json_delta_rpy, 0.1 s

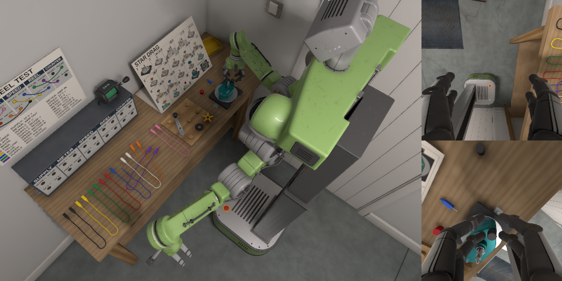R 475 -273 84, 0 0 -100, -79 -62 0, 23, tips 18 -19 147, 18 19 147, -18 20 147, -18 -20 147. L 151 567 190, 1 -1 -100, 100 0 1, 126, tips 18 74 147, 18 -74 147, -18 -74 147, -18 74 147. Base. Camera -26 639 1309, 26 -39 -88, -79 -62 4

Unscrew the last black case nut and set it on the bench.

{"right": {"position": {"x": -3.6, "y": -1.1, "z": -0.1}, "rotation": {"roll": 0.0, "pitch": -0.1, "yaw": -12.6}}}
